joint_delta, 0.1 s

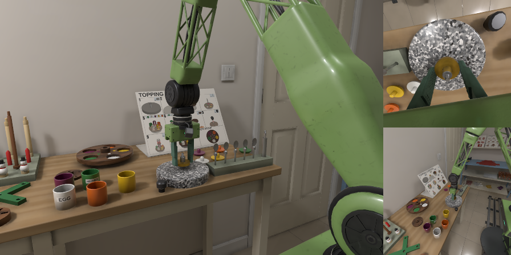R joints -6 31 129 1 20 3, 649 62 51, 0 0 -100, -4 100 0, 50. Torso joints 611. Base. Camera -96 443 376, 85 -47 -23, -49 -87 0

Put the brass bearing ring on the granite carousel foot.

R500511504500483499491 B500500500
